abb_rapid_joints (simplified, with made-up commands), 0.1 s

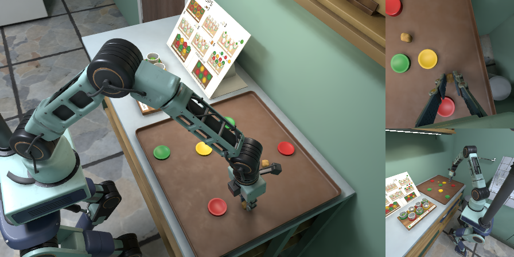R joints 33 39 -5 91 16 42 -50, 522 -328 35, 21 0 -98, 4 -100 1, 22. Torso joints 289. Base. Camera 135 -652 918, 31 57 -76, 89 -45 4
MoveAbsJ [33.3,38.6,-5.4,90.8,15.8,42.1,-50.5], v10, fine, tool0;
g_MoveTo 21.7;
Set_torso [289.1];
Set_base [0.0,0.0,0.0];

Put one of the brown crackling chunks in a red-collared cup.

MoveAbsJ [33.2,38.2,-5.5,90.6,15.7,42.7,-50.3], v20, fine, tool0;
g_MoveTo 18.2;
